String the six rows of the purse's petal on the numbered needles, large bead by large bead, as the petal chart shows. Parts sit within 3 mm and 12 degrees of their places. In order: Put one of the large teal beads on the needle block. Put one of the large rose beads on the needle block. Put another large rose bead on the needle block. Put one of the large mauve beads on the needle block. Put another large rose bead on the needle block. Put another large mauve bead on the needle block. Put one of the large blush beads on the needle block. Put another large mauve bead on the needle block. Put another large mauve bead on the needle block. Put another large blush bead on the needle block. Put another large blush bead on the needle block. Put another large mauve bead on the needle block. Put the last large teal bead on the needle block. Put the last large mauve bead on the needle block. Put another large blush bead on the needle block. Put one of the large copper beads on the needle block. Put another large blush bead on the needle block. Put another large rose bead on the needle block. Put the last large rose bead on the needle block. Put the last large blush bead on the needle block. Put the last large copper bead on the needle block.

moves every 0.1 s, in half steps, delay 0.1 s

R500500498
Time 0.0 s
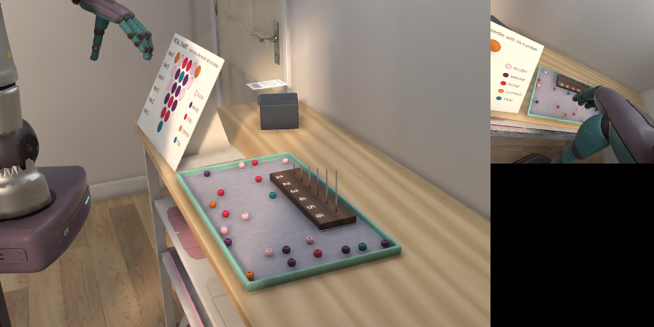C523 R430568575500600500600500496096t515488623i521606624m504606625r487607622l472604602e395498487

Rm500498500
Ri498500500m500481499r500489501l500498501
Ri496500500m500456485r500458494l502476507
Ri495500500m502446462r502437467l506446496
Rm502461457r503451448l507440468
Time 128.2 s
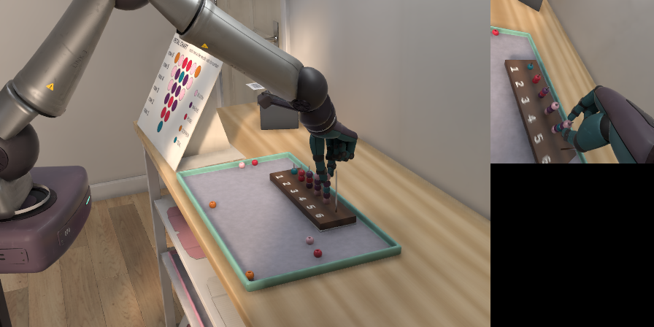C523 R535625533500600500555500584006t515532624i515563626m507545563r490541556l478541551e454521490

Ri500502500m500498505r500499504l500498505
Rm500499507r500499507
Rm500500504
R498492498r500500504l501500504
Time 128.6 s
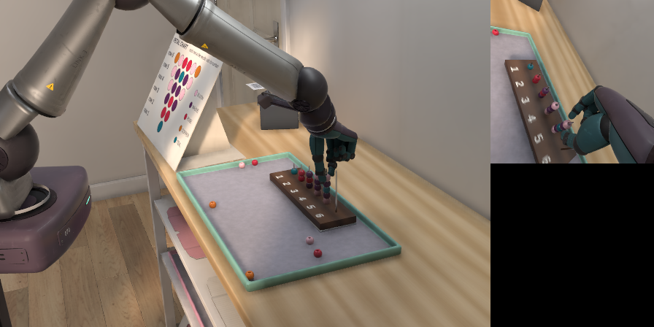C523 R535625533500600500555500584011t515528624i515566626m507543569r490540562l478539555e454521490

R498478498m499500502l501500504
R488466500r500500502l501500502
R472460503m500500502l500500501
R444468509500498500500m500500502
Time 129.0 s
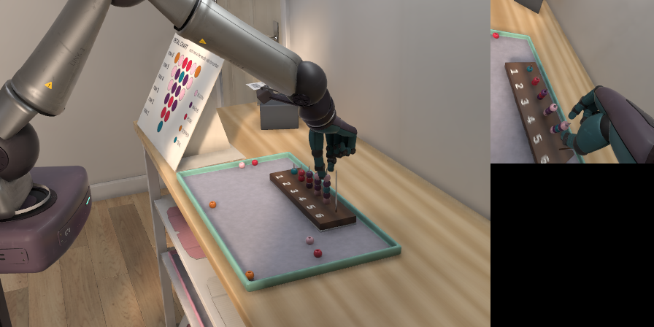C523 R534622533500600500555500584011t515528624i515566626m506543571r490540565l479539559e453520490

R412484518500496500500m500500502
R387502525500494500500
R375516527500492500500m500501502
R371524527500490500500m500501501e450468489
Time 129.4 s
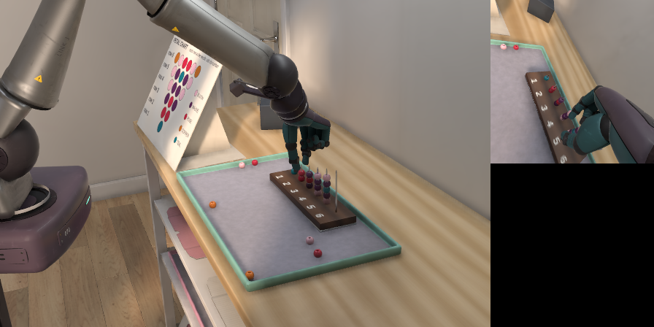C523 R519620536500600500553500585011t515528624i515566626m506543573r490540566l478539559e444513489

R371530527500488500500e456474487
R371534525500490500500e464480483
R371538525500490500500e475488477
R375542525500490500500e489496468
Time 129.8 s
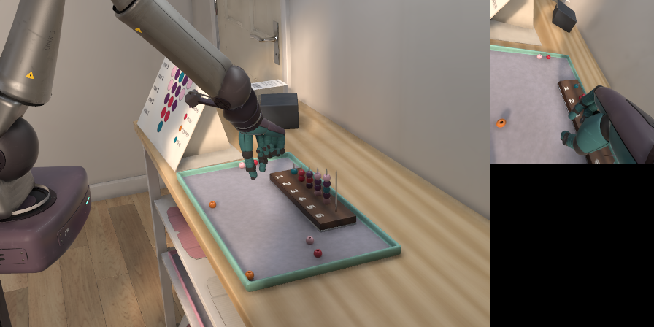C523 R497625540501600500548500588011t515528624i515566626m506543574r490540566l478539559e436508486

R381548525500492502500
R400548520500494502500
R428542512
R458528505
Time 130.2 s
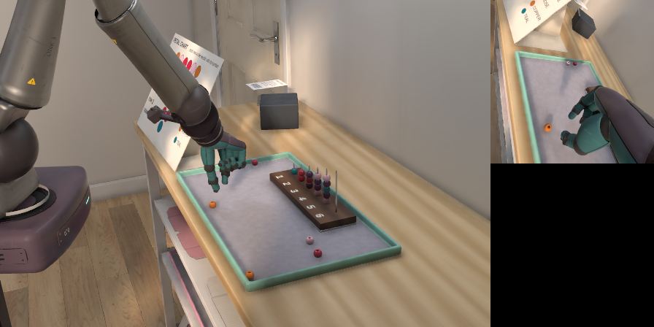C523 R478633544500600500544500590011t515528624i515566626m506543574r490540566l478539559e437509479

hold
hold
R496500500
hold
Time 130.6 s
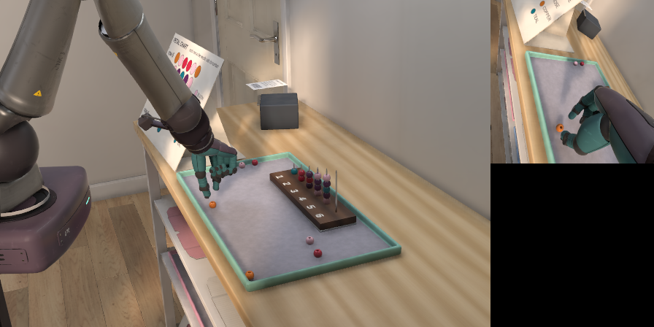C523 R475636545500600500543500590011t515528624i515566626m506543574r490540566l478539559e443514470

hold
R500516500
R500530500e559564437
R500538500e566578426
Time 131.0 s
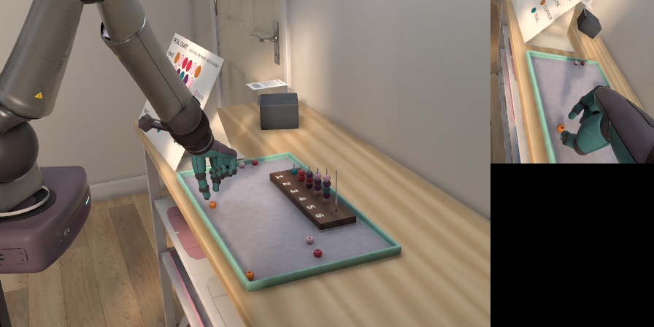C523 R475638545500600500543500590011t515528624i515566626m506543574r490540566l478539559e444515469

R500534498e555572439
R498524498502498498500e535552461
R498516500e521534475
Re512518488
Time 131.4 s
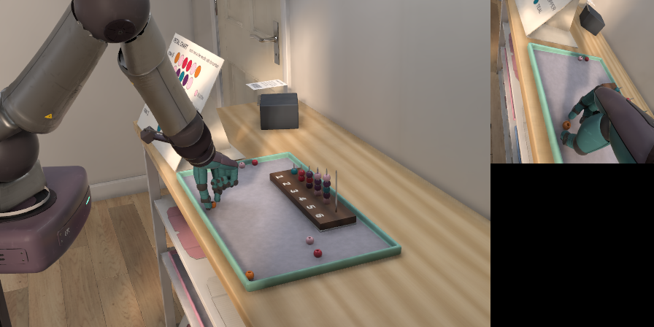C523 R475643545500600500543500590011t515528624i515566626m506543574r490540566l478539559e454527459

hold
R498500498
Rt500505500i500494500
hold
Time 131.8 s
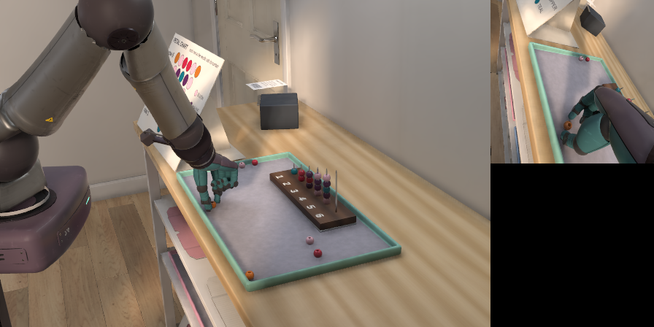C523 R475644545500600501543499590011t515528624i515566626m506543574r490540566l478539559e456529457

Ri501493500
Rt500504500i501492499
Rt499500500i501496499
Rt500505499i501494498m500500499r500500499
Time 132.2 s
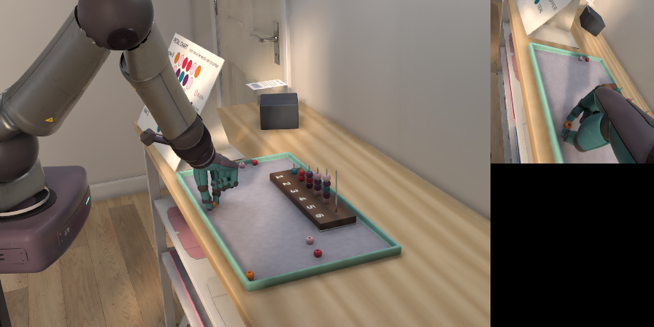C523 R475644545500600501543499590004t515532625i516560626m506544574r490540566l478539559e455529457

Rt501510497i501491497m500500497r500500497l501500497
Ri501491497
R498498498t501511497i501490497m500500497r500500497
R502486498t502510497m500500497r500500497l501501498
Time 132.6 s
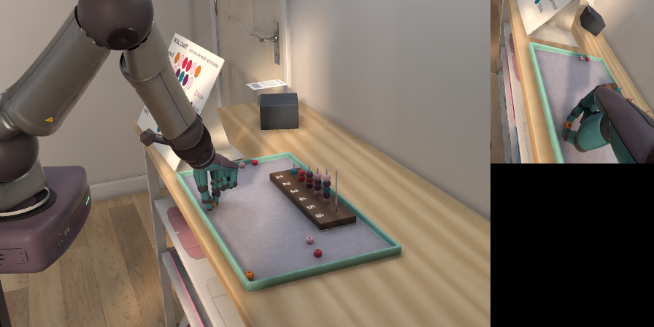C523 R475644545500600501543499590003t515533624i516559626m506544571r490540563l479539557e455529457

R508474494m500500497l501501498
R528460489498502500500m500500497r500500497l500501498
R550448481500504500500e413392634
R573438476m500500497r500501497l500500498e411406636
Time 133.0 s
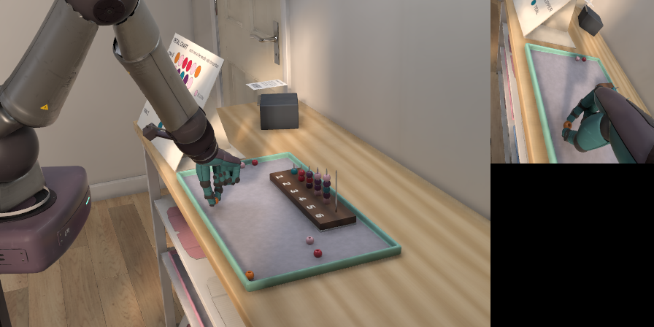C523 R478640543500600500543500590003t515533624i516559626m507544568r490540560l479540554e450522463

R591430468502506498500e428440606
R603432460500506500500m500500497r500501498l500501498
R611434455500508500500
R615440453498508500500
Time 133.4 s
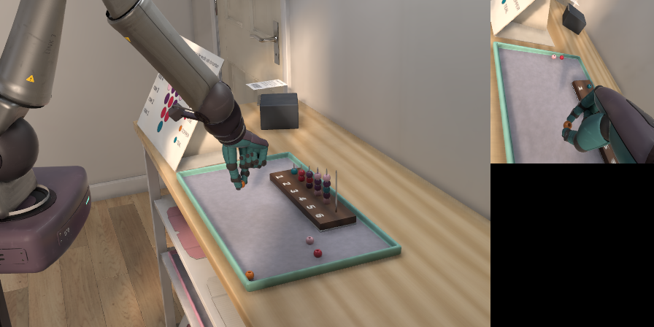C523 R494629539500600501546499589003t515533624i516559626m507544565r490541557l478541552e437509482

R617442453498510500500m500501498r500501499l500501499
R617446453498510500500
R617450453500510500500
R619456453500508500500
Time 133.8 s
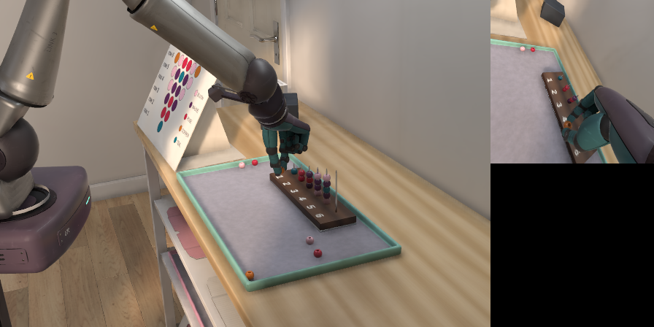C523 R514619532500600500551500586003t515533624i516559626m507545563r490542556l478542551e439510486

R617462453500506498500
R603476458500506498500
R577494468
R548504481
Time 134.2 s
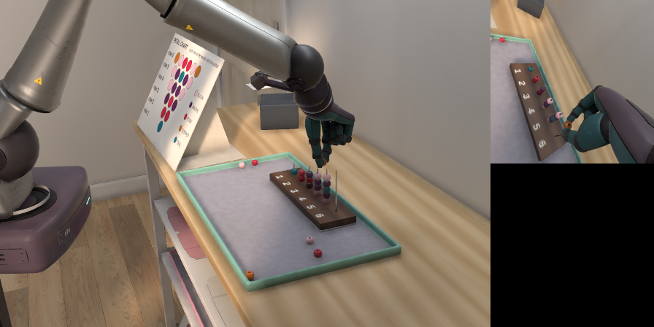C523 R534614525500600500554500584003t515533624i516559626m507545563r490542556l478542551e447515487

R522506489
hold
hold
hold
hold
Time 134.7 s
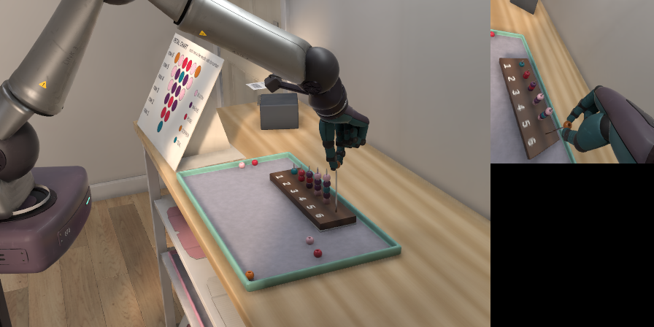C523 R539615523500600500555500584003t515533624i516559626m507545563r490542556l478542551e451518486

R498502498e504502506
R498506498e506504506
R498510498e506506504
R498512498e508506500
R498512498e508506500
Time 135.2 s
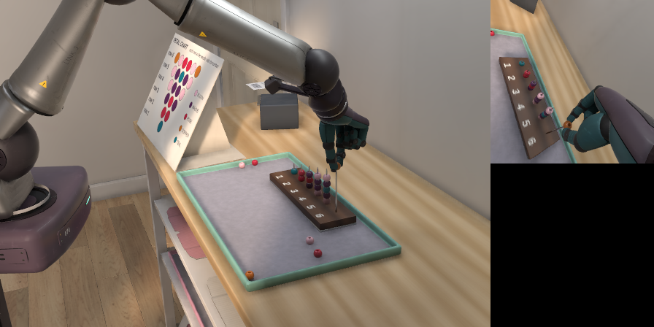C523 R539616523500600500555500584003t515533624i516559626m507545563r490542556l478542551e451519487

R496510498
hold
hold
R498500498
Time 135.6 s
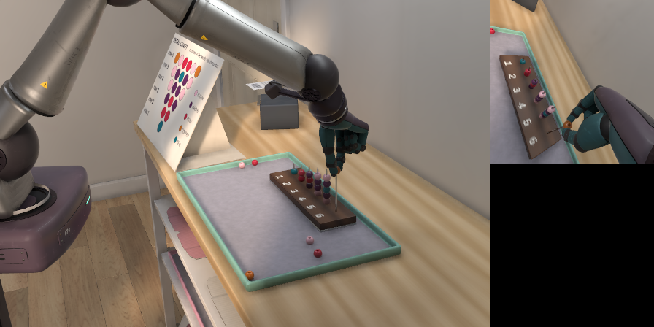C523 R539618523500600500555500584003t515533624i516559626m507545563r490542556l478542551e452519487

hold
hold
R498518498
R498538500t503510497i501491497r499501500
R498564500
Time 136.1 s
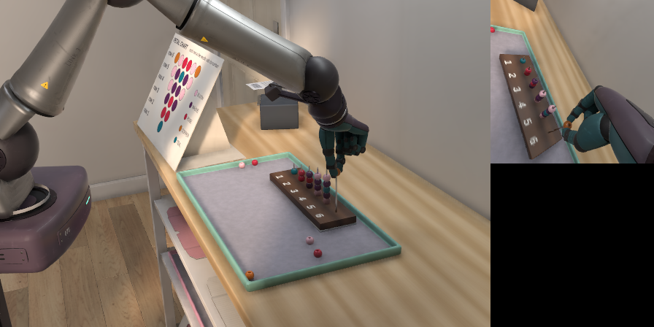C523 R538619523500600500555500584003t515533624i516559626m507545563r490542556l478542551e452520487

R498576498
R498576498
R498566498t501508498i501493498
R498544500t500503499i500498499
